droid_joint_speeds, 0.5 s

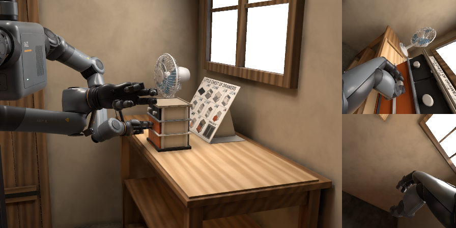R joints -1 73 -33 128 -52 -72 21, 518 -357 1098, 52 -85 12, 83 53 15, 50, tips 17 14 124, 27 80 125, 6 80 125, -13 40 67. L joints 41 59 -101 104 -8 -109 -110, 500 356 862, 95 32 -2, 31 -90 32, 10, tips 17 -31 123, 24 -57 124, 6 -58 124, -14 -42 56. Torso joints 676. Base. Camera 590 -1274 1262, 1 98 -21, 100 0 1

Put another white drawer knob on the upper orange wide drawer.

[0.00, 0.00, 0.00, 0.00, 0.00, 0.00, 0.00, 0.48, 0.000, 0.000, 0.000, 0.000, 0.000, 0.000, 0.000, 0.000, 0.000, 0.000, 0.000, 0.000, -0.01, 0.00, -0.01, 0.03, -0.01, -0.02, -0.01, 1.00, -0.002, 0.020, 0.007, 0.002, -0.009, 0.003, 0.000, -0.006, 0.003, 0.000, 0.000, 0.000, 0.000, 0.000, 0.000, 0.000]
